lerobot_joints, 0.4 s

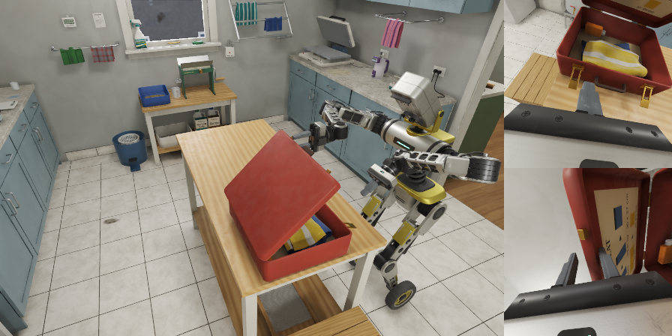R joints 110 19 -94 84 22 -68 -6, 668 -58 1229, 100 -4 -4, -4 0 -100, 39. L joints 129 39 -118 139 52 -77 -72, 441 130 1036, 82 1 -57, 1 -100 0, 0. Torso joints 359. Base. Camera 1261 830 1818, -34 -76 -56, -91 42 -1
{"right_j1.pos": 109.7, "right_j2.pos": 19.2, "right_j3.pos": -93.9, "right_j4.pos": 84.2, "right_j5.pos": 22.3, "right_j6.pos": -67.7, "right_j7.pos": -5.7, "right_grip.pos": 35, "left_j1.pos": 128.8, "left_j2.pos": 39.1, "left_j3.pos": -117.9, "left_j4.pos": 138.9, "left_j5.pos": 52.2, "left_j6.pos": -77.1, "left_j7.pos": -72.0, "left_grip.pos": 0, "t1.pos": 359.5, "forward.pos": 0.0, "left.pos": 0.0, "turn_left.pos": 0.0}

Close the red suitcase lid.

{"right_j1.pos": 108.6, "right_j2.pos": 21.9, "right_j3.pos": -95.6, "right_j4.pos": 93.7, "right_j5.pos": 20.8, "right_j6.pos": -73.4, "right_j7.pos": -1.4, "right_grip.pos": 38, "left_j1.pos": 129.0, "left_j2.pos": 39.2, "left_j3.pos": -117.8, "left_j4.pos": 138.9, "left_j5.pos": 52.4, "left_j6.pos": -77.2, "left_j7.pos": -72.0, "left_grip.pos": 0, "t1.pos": 358.9, "forward.pos": 0.2, "left.pos": 0.0, "turn_left.pos": 0.0}
